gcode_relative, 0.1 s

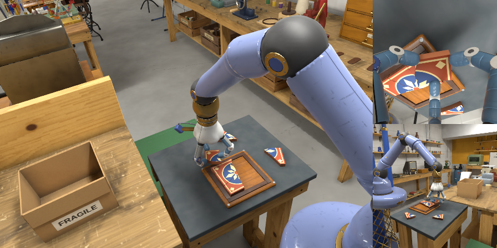R 516 148 50, 0 0 -100, 42 -91 0, 45, tips 0 -32 133, 26 15 133, -26 15 133. Base. Camera -45 410 693, 74 -26 -63, -42 -90 -12

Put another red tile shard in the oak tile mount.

G91 G1 X-5.3 Y-12.4 Z-0.4 A0.0 B0.1 C-9.1 S30.3
